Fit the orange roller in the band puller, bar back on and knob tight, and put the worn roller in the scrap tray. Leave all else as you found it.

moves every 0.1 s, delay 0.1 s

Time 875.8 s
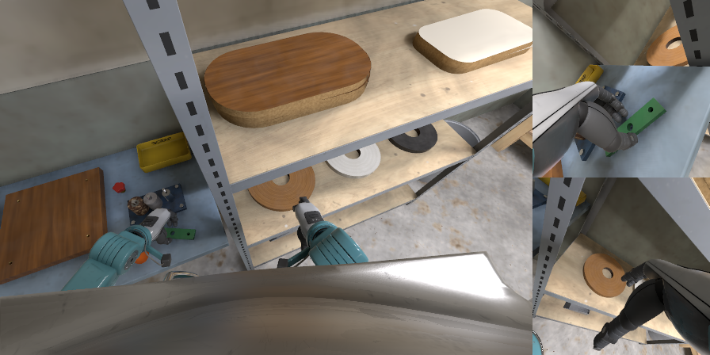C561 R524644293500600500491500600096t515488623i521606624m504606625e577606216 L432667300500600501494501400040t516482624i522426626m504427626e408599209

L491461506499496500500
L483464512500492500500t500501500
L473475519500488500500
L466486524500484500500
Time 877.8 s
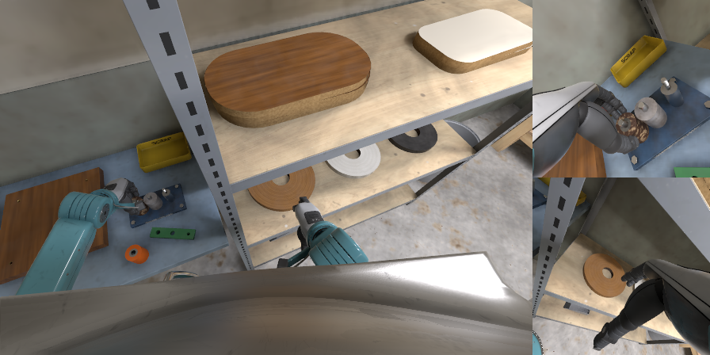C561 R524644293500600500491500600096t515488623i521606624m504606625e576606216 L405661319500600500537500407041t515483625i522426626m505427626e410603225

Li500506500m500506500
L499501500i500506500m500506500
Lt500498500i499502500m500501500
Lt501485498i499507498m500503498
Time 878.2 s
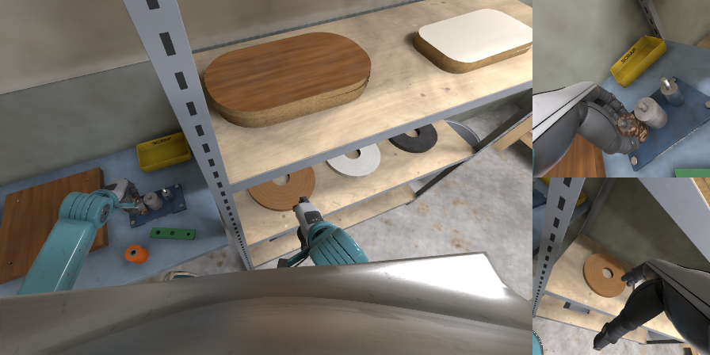C561 R524644293500600500491500600096t515488623i521606624m504606625e577606216 L405661319500600500537500407038t515485625i522430626m505432626e410603224

Lt502472494i499514496m500506497
Lt503466490i499521493m500510496
hold
L500498500t503467490i499523492m500513496
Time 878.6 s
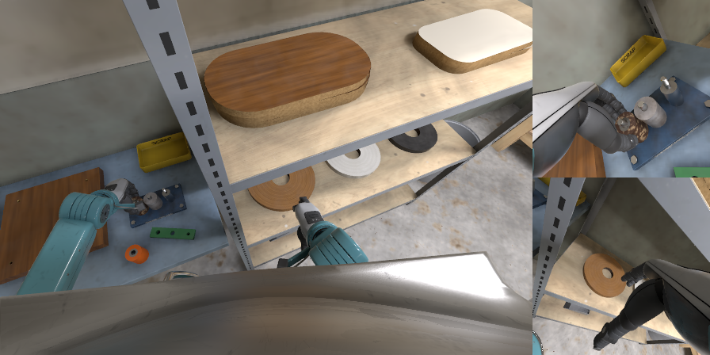C561 R524644293500600500491500600096t515488623i521606624m504606625e576606216 L405661319500600500537500407034t515480624i521430626m504432625e410603224

L500490500t502471491i499521493m500511496
L500479501t501477494i499517495m500509497
L500470501
L500466500t501475494i500518495
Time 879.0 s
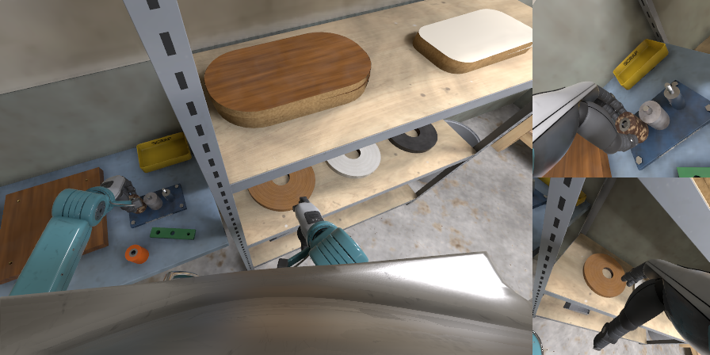C561 R524644293500600500491500600096t515488623i521606624m504606625e577606216 L405654319500600500537500407034t515481624i521430625m503433625e408602224

L500472500t502471492i500520494m501510497
L500480501t502468491i499522493m501511496
L500481505t502467490i499523493
L500481511
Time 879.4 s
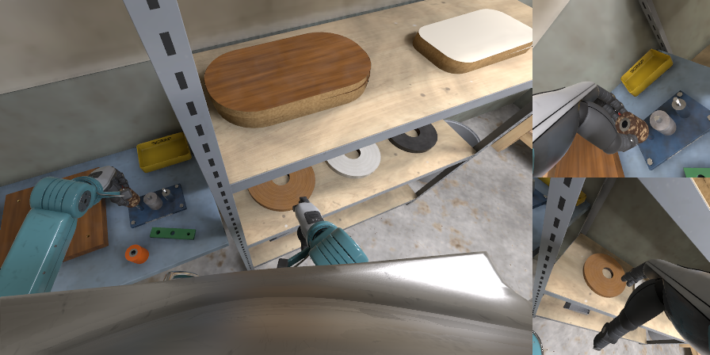C561 R524644293500600500491500600096t515488623i521606624m504606625e577606216 L405643320500600500537500407034t515481624i521431625m504433625e405601225

L500486526
L500493541
L501497551
L501498553
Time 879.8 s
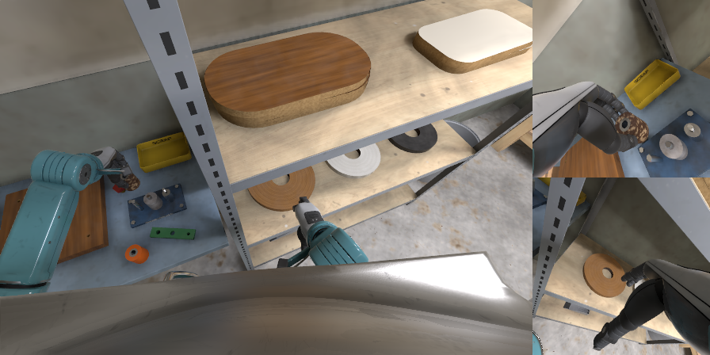C561 R524644293500600500491500600096t515488623i521606624m504606625e577606216 L405640335500600499538499407034t514481624i523431626m504433625e407601241

L501498554
L501499554
L501501552
L501505548
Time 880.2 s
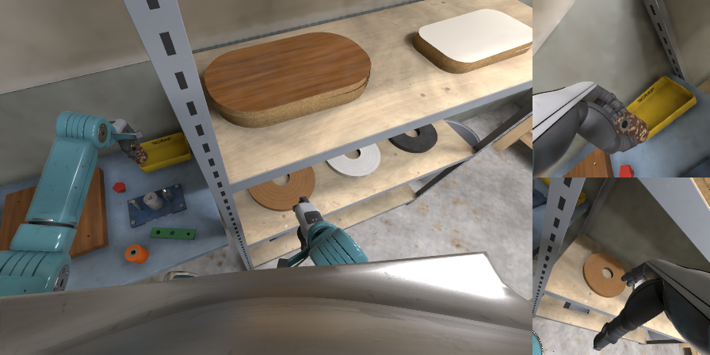C561 R524644293500600500491500600096t515488623i521606624m504606625e577606216 L405640358500600499538499407034t514481624i523431626m504433625e413595263

L501518533t504466490
L501530517
L501531506
L501523501
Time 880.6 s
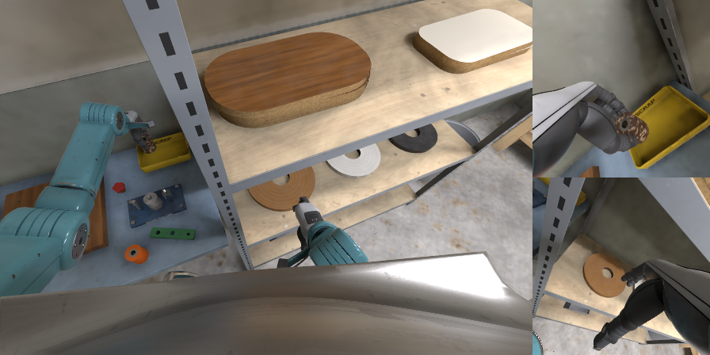C561 R524644293500600500491500600096t515488623i521606624m504606625e577606216 L406650368500600499538499407034t514481624i523431626m504433625e418591274

L500513499
hold
hold
Lt505467490i497522492
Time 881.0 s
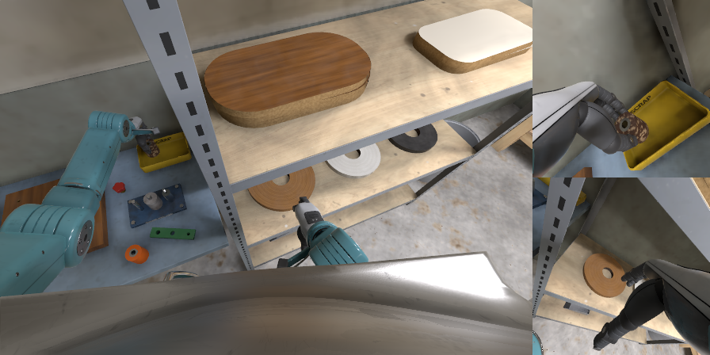C561 R524644293500600500491500600096t515488623i521606624m504606625e577606216 L405653368500600500537500407034t514481624i523431626m504433625e419591274

L500501500
L500507500
L500514499500501500500
L500518499
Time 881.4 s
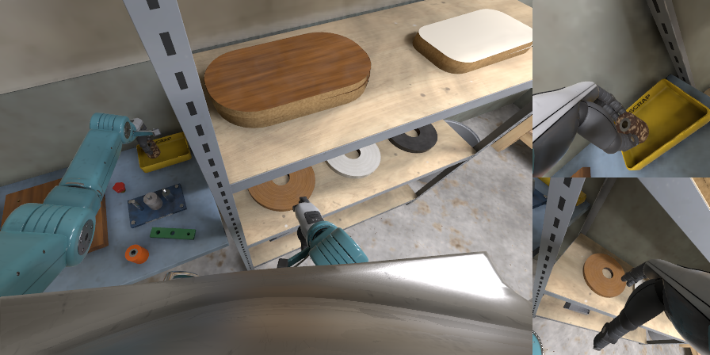C561 R524644293500600500491500600096t515488623i521606624m504606625e577606216 L405656368500600500537500407034t516481624i520431626m504434625e420590275

L500518499
L501515499
L501510500
L500505500t501466489
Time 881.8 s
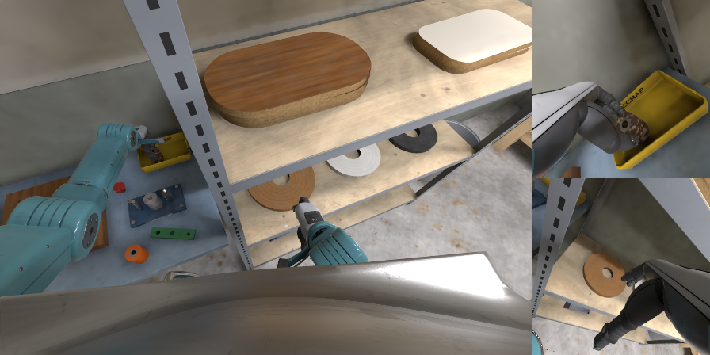C561 R524644293500600500491500600096t515488623i521606624m504606625e577606216 L406663368500600500537500407034t516481624i520431626m504434625e422589278

hold
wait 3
Lt500483496i500512497m501505498
Lt500501500i500501500m500501500
Li500499500m500499500
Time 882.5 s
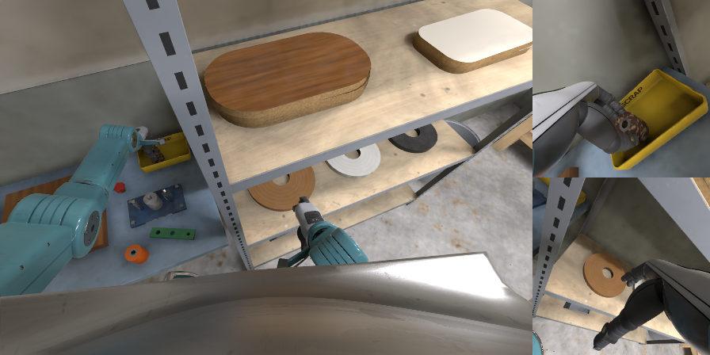C561 R524644293500600500491500600096t515488623i521606624m504606625e576606216 L406663368500600500537500407034t516482624i520431626m504433625e422589278

L500501500t500501500i500498500m500498500
Lt500501500i500498500m500498500
L500499500t500502500i500497500m500497500
L500491500t500506500i500491500m500489500
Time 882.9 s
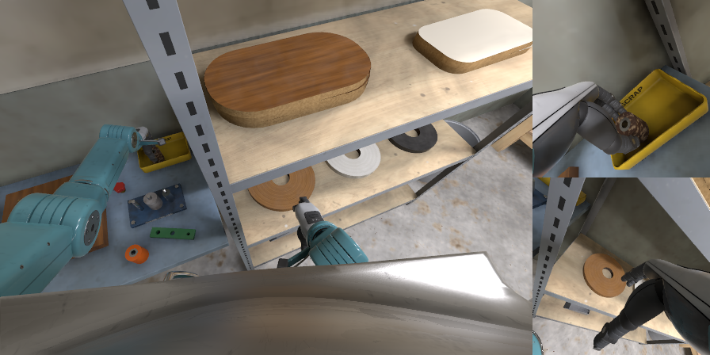C561 R524644293500600500491500600096t515488623i521606624m504606625e576606216 L405663368500600500537500407040t516484624i520428626m504431625e422589278

L500481500t499507500i500490500m500487500
L500470496t499504500
L501466489500501500500t499500500i501497500
L502475474500504500500e480515465
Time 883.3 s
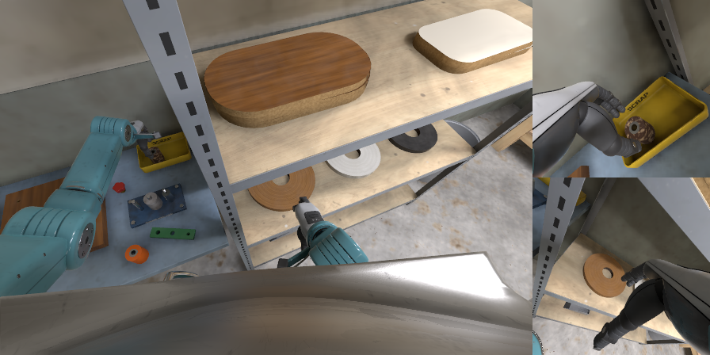C561 R524644293500600500491500600096t515488623i521606624m504606625e576606216 L406652365500600500536500407056t515490624i520418626m504418625e418593271

L503487459500505500500
L504496451500506500500
L504499449500506500500
L504501449499506500500
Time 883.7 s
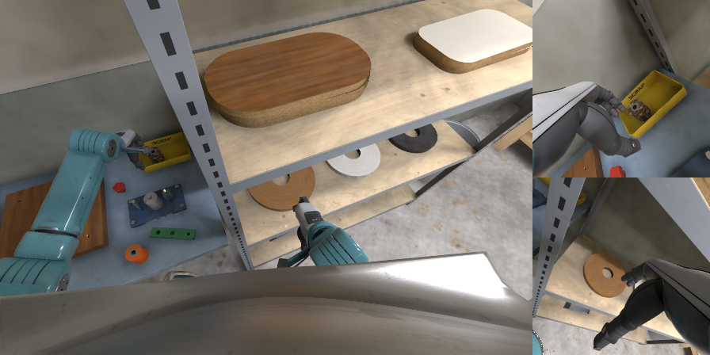C561 R524644293500600500491500600096t515488623i521606624m504606625e577606216 L407648346499600501529501404055t515488624i521418626m504418625e409600250

L504501449499506499500
L504501449499506499500
L504501449499506500500
L504501449500506500500
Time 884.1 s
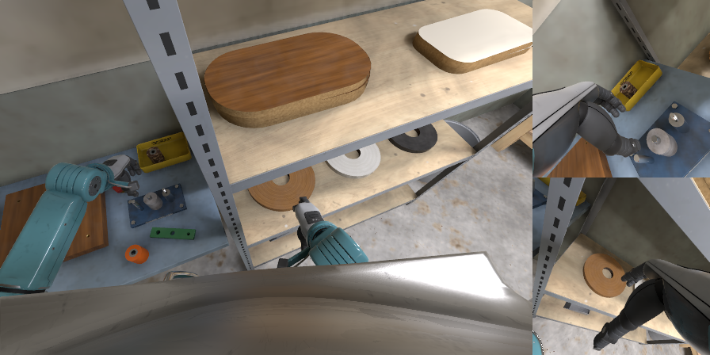C561 R524644293500600500491500600096t515488623i521606624m504606625e577606216 L409649324499600500520500402055t515488624i521418626m504418625e403600228

L504501449500506499500
L503501449499506499500
L503501449499506500500
L504501450500506500500
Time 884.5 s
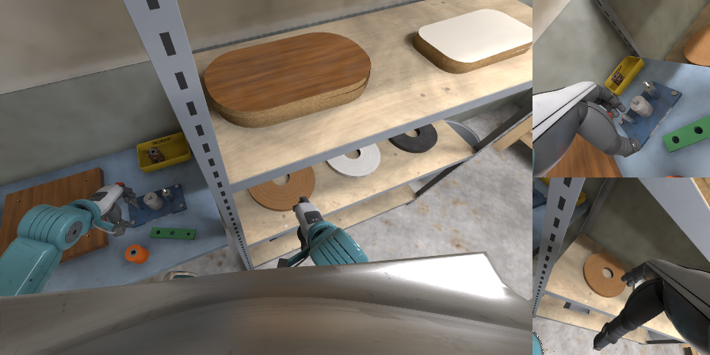C561 R524644293500600500491500600096t515488623i521606624m504606625e577606216 L410649302500600500511500401055t515488624i521418626m504418625e398592207

L504503452500506500500
L503513460499505500500
L502523471499503500500
L501524484
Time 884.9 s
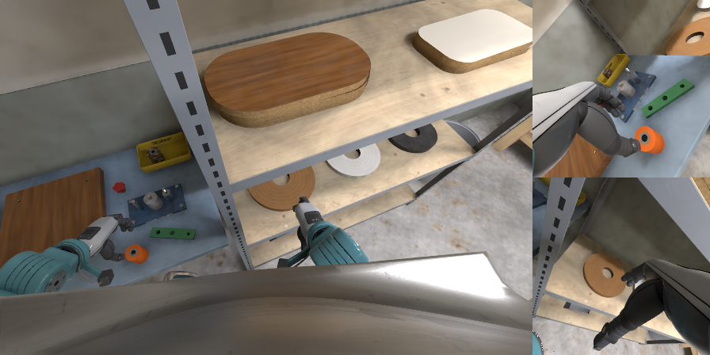C561 R524644293500600500491500600096t515488623i521606624m504606625e577606216 L412654285500600500504500400055t515488624i521418626m504418625e398585193

L501519494500501500500
L500511500
hold
hold
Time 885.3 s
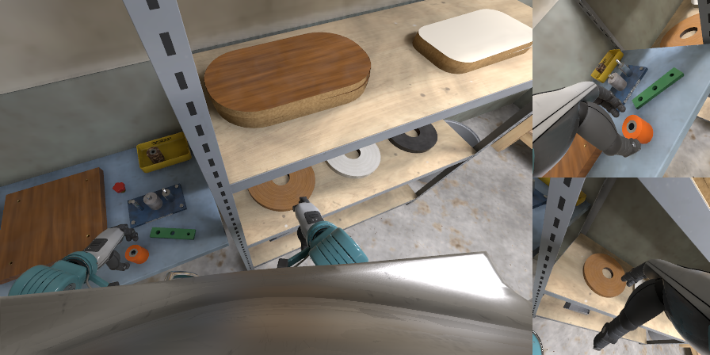C561 R524644293500600500491500600096t515488623i521606624m504606625e577606216 L412659283500600500503500400055t515488624i521418626m504418625e400586192

hold
L500506501t500494500i500505500m501505500
L500512501
L500514501i500505500m500505500
L501512502t500496500i500506500m500505500
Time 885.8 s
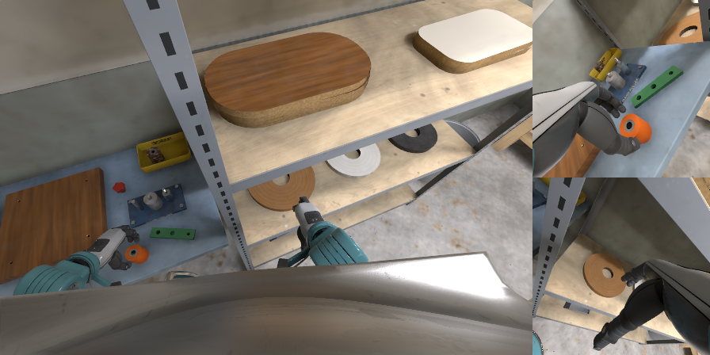C561 R524644293500600500491500600096t515488623i521606624m504606625e577606216 L412662284500600500503500400047t515484624i521422626m504422625e401588193

L501507501t500496500i500507500m500505500
L500502500t500496500i500507500m500505500
Lt500501500i500507500m500505500
Li500502499m500505500
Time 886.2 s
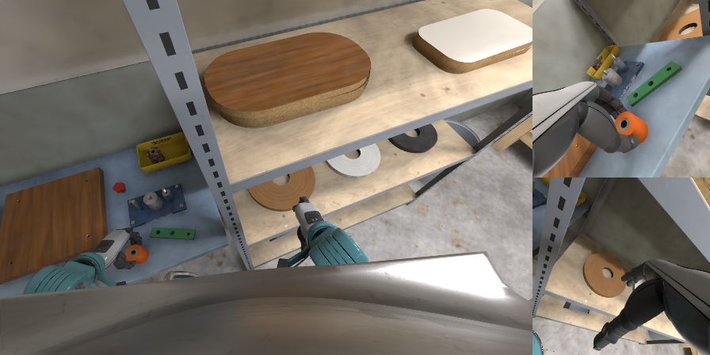C561 R524644293500600500491500600096t515488623i521606624m504606625e576606216 L412665284500600500503500400039t515482625i521428626m504427625e401588194

Lm500505500
Lm500505500
Lt500493499i499506499m500502499
Lt501480496i499514497m500505498
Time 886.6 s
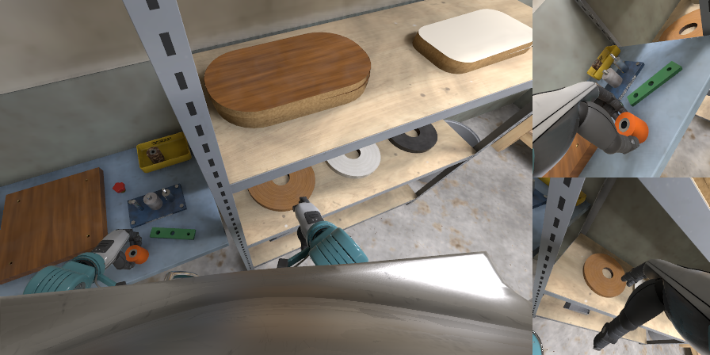C561 R524644293500600500491500600096t515488623i521606624m504606625e576606216 L412665284500600500503500400039t515484625i521429625m504432626e401588194

Lt502469492i499520494m500508496
L500499500t503466490i499522493m500510496
L500491500i499523493m500511496
L500480501
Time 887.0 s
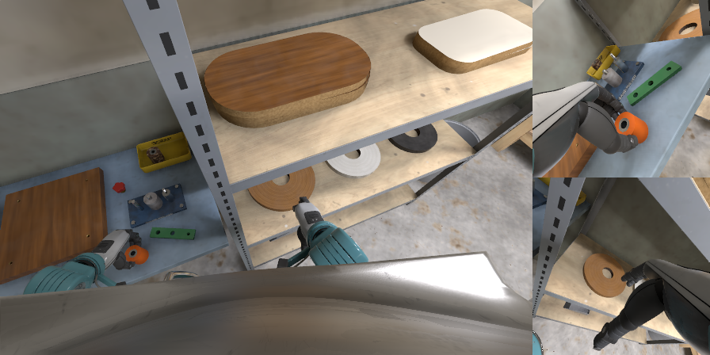C561 R524644293500600500491500600096t515488623i521606624m504606625e577606216 L412664284500600500503500400035t515481624i521431625m504432625e401588193

L500469500
L500461501
L499459507500498500500
L497463516500495500500e488497510
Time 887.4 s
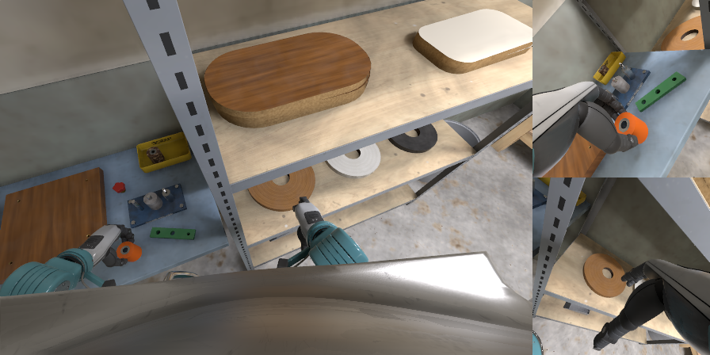C561 R524644293500600500491500600096t515488623i521606624m504606625e577606216 L412650284500600500504500400034t515481624i520431625m503432625e397583192

L494476530500491500500e494512525
L491489543500488500500e504526538
L490497549500487500500
L490499550500486500500
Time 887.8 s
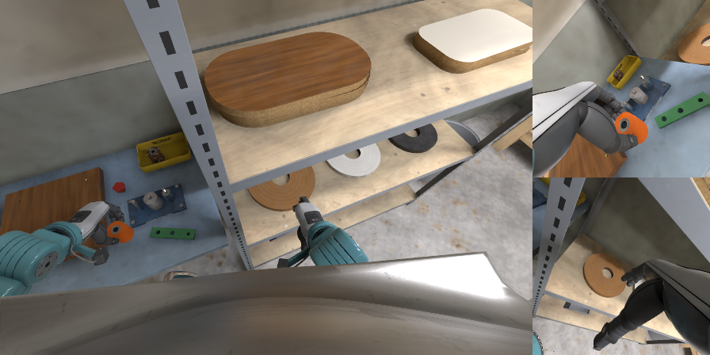C561 R524644293500600500491500600096t515488623i521606624m504606625e577606216 L409642299500600500518500402034t515481624i520431625m503432625e397592206

L491499546500487500500
L492501540500489500500
L494506526500492500500
L497510513
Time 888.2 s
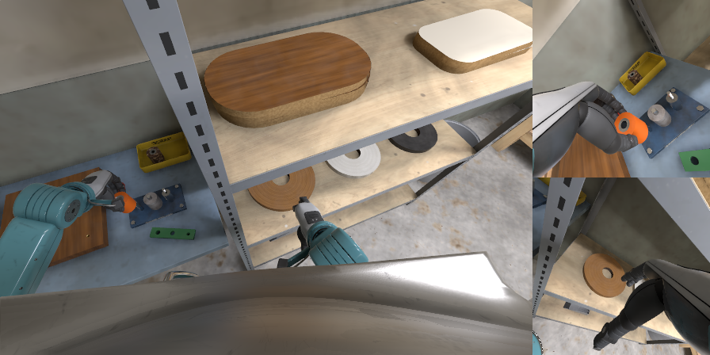C561 R524644293500600500491500600096t515488623i521606624m504606625e577606216 L405643317500600499535499406034t515481624i520431625m503432625e403599223

L499508504501499500500
L500503500
hold
hold
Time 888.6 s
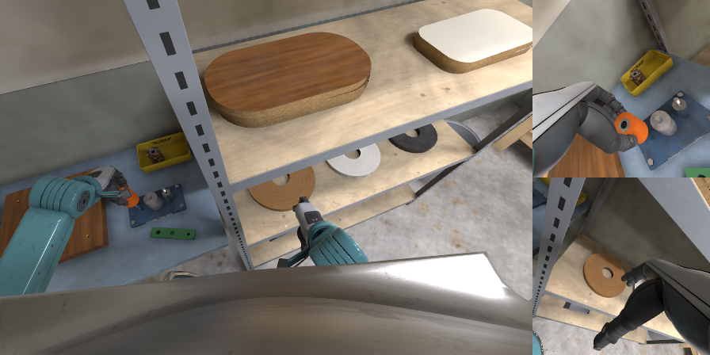C561 R524644293500600500491500600096t515488623i521606624m504606625e577606216 L405645319500600500537500407034t515481624i520431625m503432625e404600224

L500500500
L500502500
L500504501499500499500
L501505501
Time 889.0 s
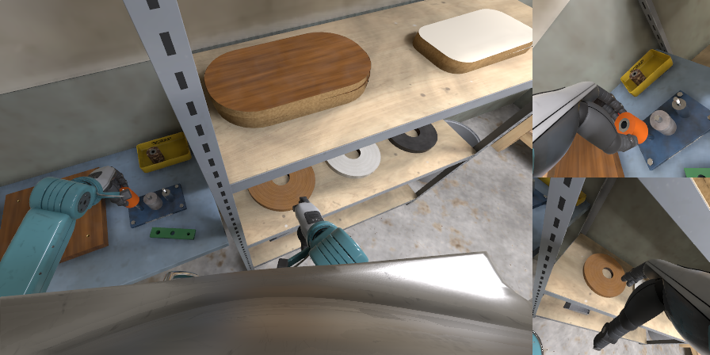C561 R524644293500600500491500600096t515488623i521606624m504606625e577606216 L405646319501600500537499407034t515481624i520431625m503432625e404600224

L500505500
L500505499
L500504500
L500503500
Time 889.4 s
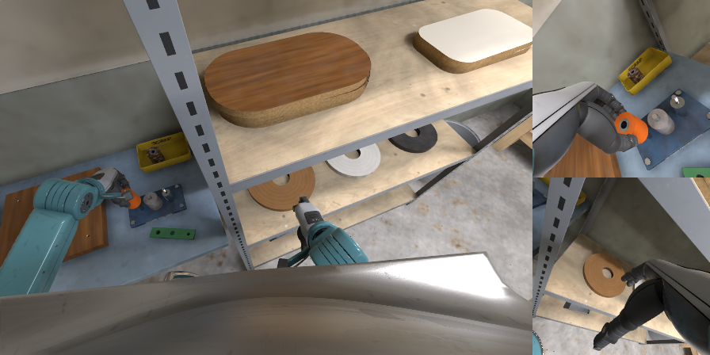C561 R524644293500600500491500600096t515488623i521606624m504606625e577606216 L405649319501600499537499407034t515481624i520431625m503432625e404600224

hold
hold
hold
L500509500
L500518500
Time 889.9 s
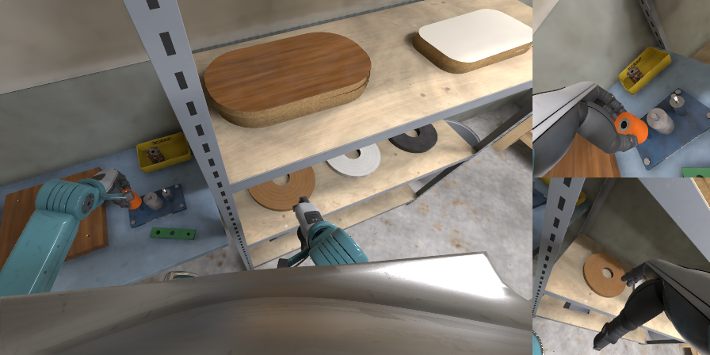C561 R524644293500600500491500600096t515488623i521606624m504606625e577606216 L405649319501600499537499407034t515481624i520431625m503432625e405601224

L500523500
L500524500
L500520500
L500514499t502467490
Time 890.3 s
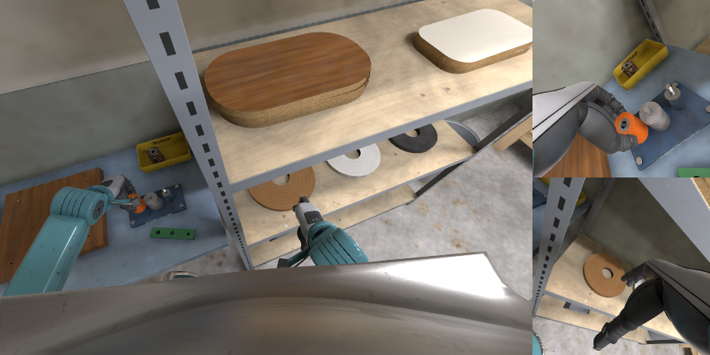C561 R524644293500600500491500600096t515488623i521606624m504606625e577606216 L405659319501600499537499407034t515481624i520431625m503432625e408602225

L500507500
hold
hold
hold
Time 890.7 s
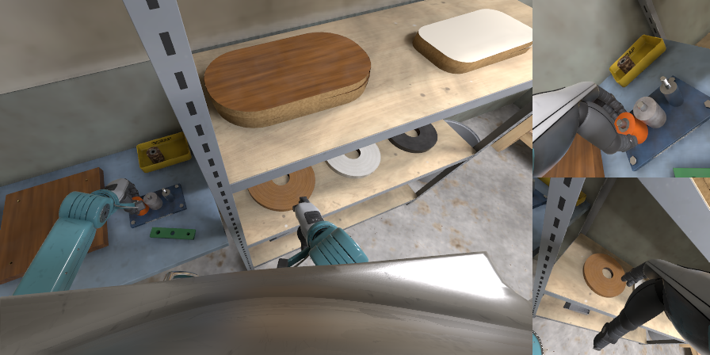C561 R524644293500600500491500600096t515488623i521606624m504606625e576606216 L405662319501600499537499407034t514481624i520431625m503432625e408603225

Lt501483496i500511497m501505498
Lt500499500i500500501m500501500
Lt500501500i500499500m500499500
Lt500501500i500498500m500498500
Lt500501500m500498500
L500500499t500502500i500497500m500497500
L500491500t501506500i500491500m500491500
L501481499t501504500i500491499
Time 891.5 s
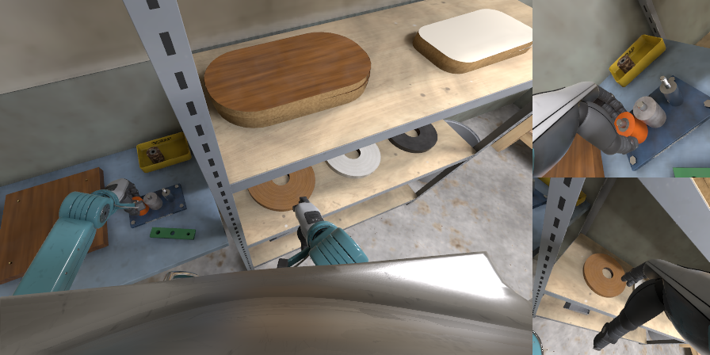C561 R524644293500600500491500600096t515488623i521606624m504606625e577606216 L405662319501600499537499407042t514484624i521427626m504428625e408602225

L506471496500503500500t501501500i500494500
L513468491500506500500i500499500
L524477484500511500500
L534491477500515500500
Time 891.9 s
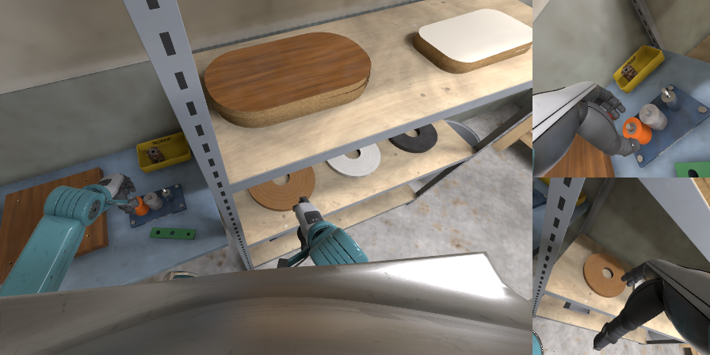C561 R524644293500600500491500600096t515488623i521606624m504606625e577606216 L409650316501600500531499405051t515487624i521420626m504421625e404600220

L539498473500518500500t500499500
L538502473500518500500
L536512475500516500500
L531523478500514500500
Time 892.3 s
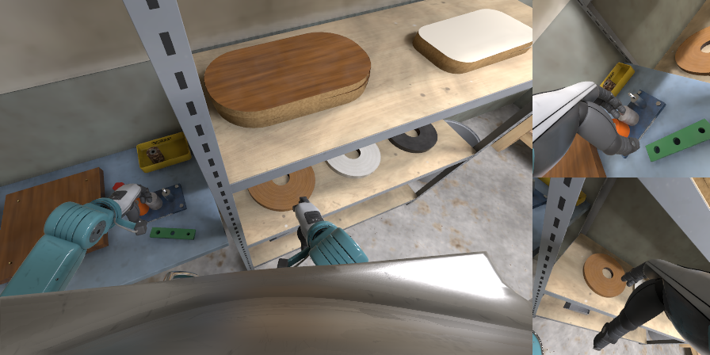C561 R524644293500600500491500600096t515488623i521606624m504606625e576606216 L425649305500600500506500400050t515486624i521420626m504421625e404598211

L520533486500509500500
L509539494500504500500
L503533498
L500522500
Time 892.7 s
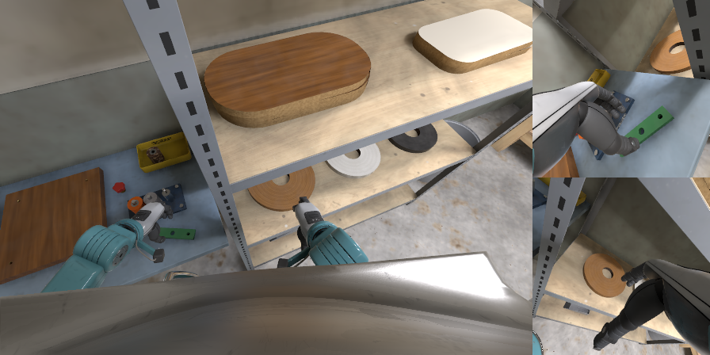C561 R524644293500600500491500600096t515488623i521606624m504606625e576606216 L432664300500600500495500400050t515486624i521420626m504421625e408599209

L500511500
hold
hold
hold
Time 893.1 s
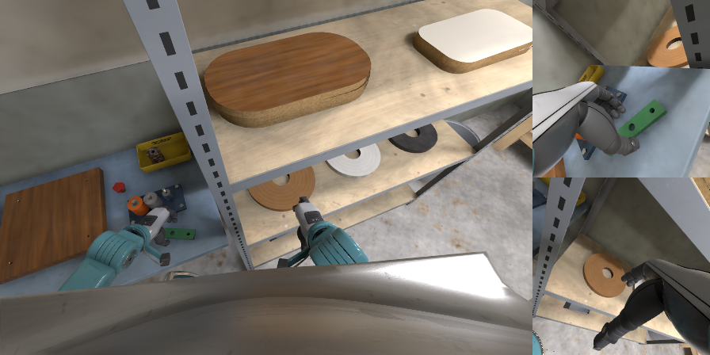C561 R524644293500600500491500600096t515488623i521606624m504606625e577606216 L432668300500600500495500400050t515486624i521420626m504421625e409600210

L500505500t500495500i501505500m500505500
L500510500
L500511500t500495500i500505500
L500508500t500496500i500506500m500505500
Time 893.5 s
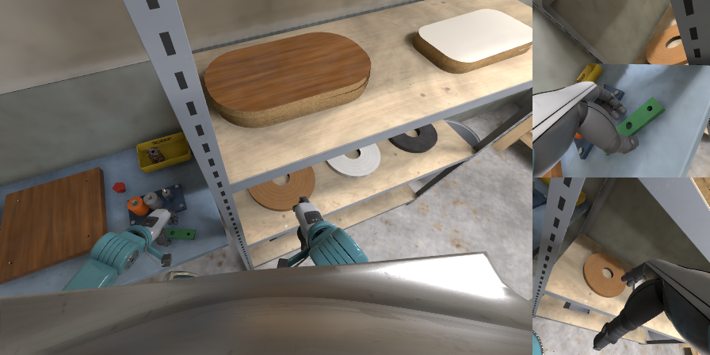C561 R524644293500600500491500600096t515488623i521606624m504606625e577606216 L432671300500600500495500400041t515482624i521425626m504425625e410601210

L500505500t500496500i500506500m500505500
Lt500496500i500506500m500505500
Lt500496500i500506500m500505500
Lt500496500i500507499m500505500
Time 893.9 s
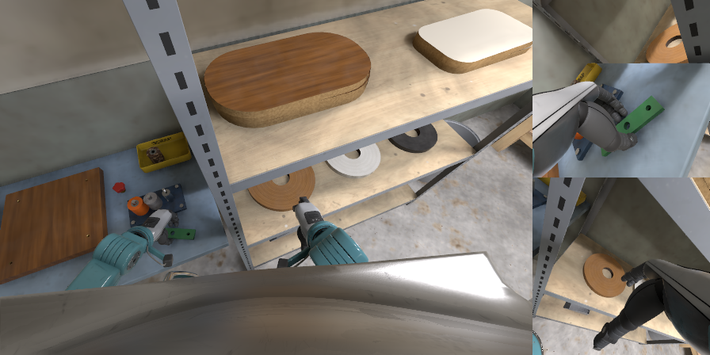C561 R524644293500600500491500600096t515488623i521606624m504606625e576606216 L432672300500600501495501400032t515478624i521430626m504431625e410601210

Lt500501500i500507499m500505500
Lt500501500i500507499m500505500
Lt500499500i500501500m500501500
Lt501486497i500506498m501503498
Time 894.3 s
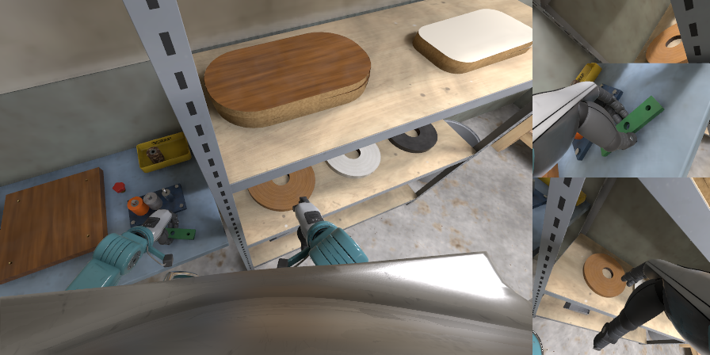C561 R524644293500600500491500600096t515488623i521606624m504606625e576606216 L432672300500600500495500400027t515478624i521435625m504435626e410601210

Lt502474492i499513495m501506497
Lt504466488i499519493m501510496
Lt503469489i499519493
L499500499i499520493m500511496
L499492499
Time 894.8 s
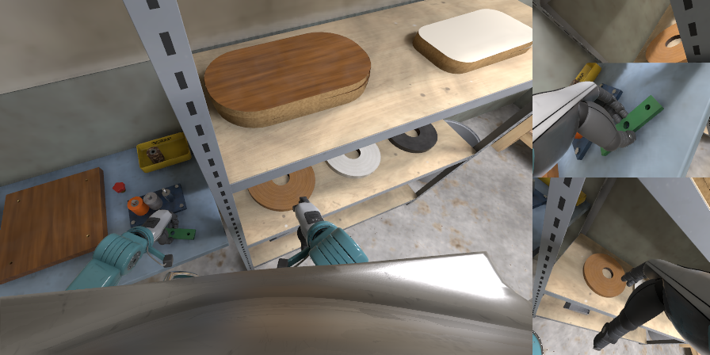C561 R524644293500600500491500600096t515488623i521606624m504606625e576606216 L432672300500600500495500400024t515474624i521435625m504435625e410601210

L500482500e490494498
L500469501e487492498
L500460501
L497457504500498500500
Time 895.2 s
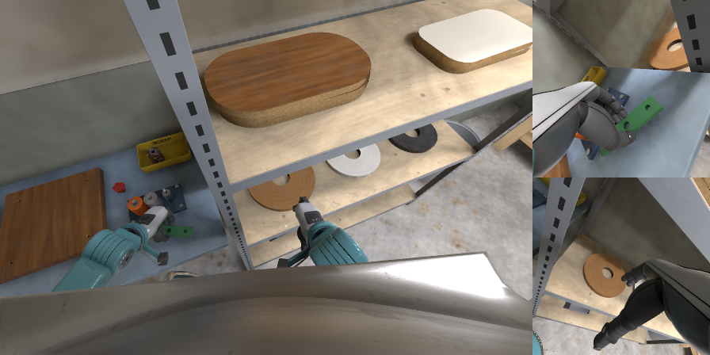C561 R524644293500600500491500600096t515488623i521606624m504606625e577606216 L432660300500600500495500400024t515474624i520435625m504435625e405598209

L493459509500495500500
L486469519500490500500
L480480527500486500500
L477490531500484500500
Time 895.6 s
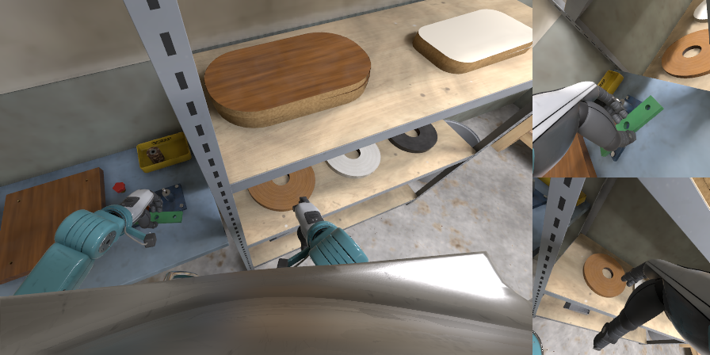C561 R524644293500600500491500600096t515488623i521606624m504606625e577606216 L427647307500600500509500400024t515474624i520435625m504435625e405599214

L477496532500483500500
L477499531500483500500
L479501528501484500500
L486506519501489500500
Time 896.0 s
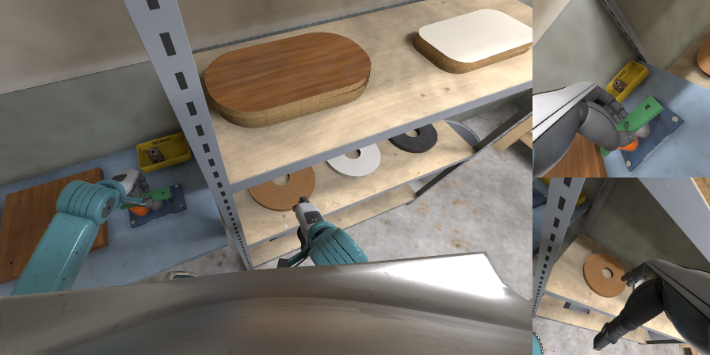C561 R524644293500600500491500600096t515488623i521606624m504606625e577606216 L417647320500600500533500406024t515474624i520435625m504435625e410603226

L493510510500495501500
L498508503
hold
hold
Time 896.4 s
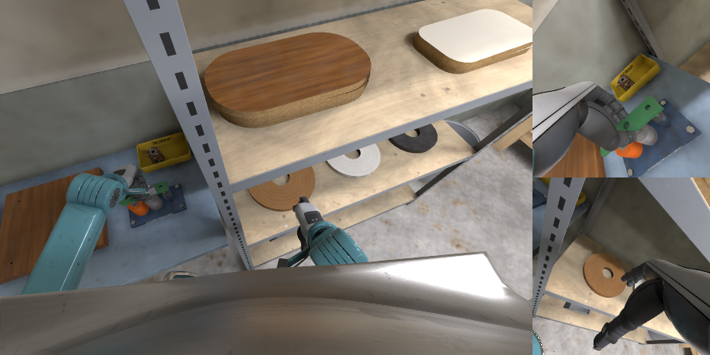C561 R524644293500600500491500600096t515488623i521606624m504606625e577606216 L415650323500600500537500407024t515474624i520435625m504435625e412604228

hold
hold
L500501500501500499500
L500502500502501499500
L500504500
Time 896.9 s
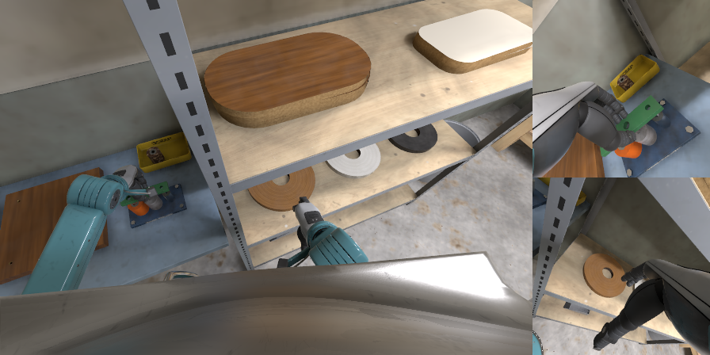C561 R524644293500600500491500600096t515488623i521606624m504606625e577606216 L415651323500600501537501407024t515474624i520435625m504435625e412604227

L500504500
L500504500
L500505500
L500505500
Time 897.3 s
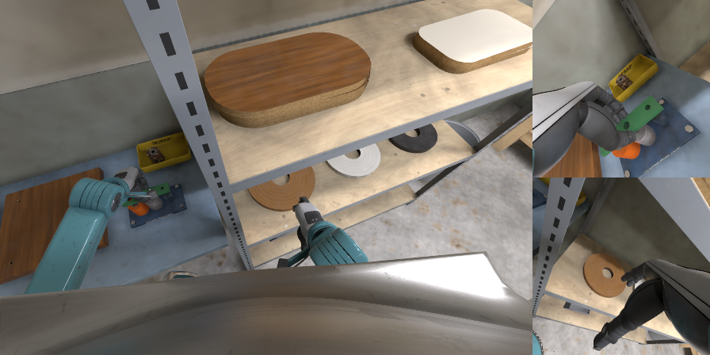C561 R524644293500600500491500600096t515488623i521606624m504606625e577606216 L415653323501600501536501407024t515474624i520435625m504435625e412605227

L500504500
L500504500
L501505500
L501505500
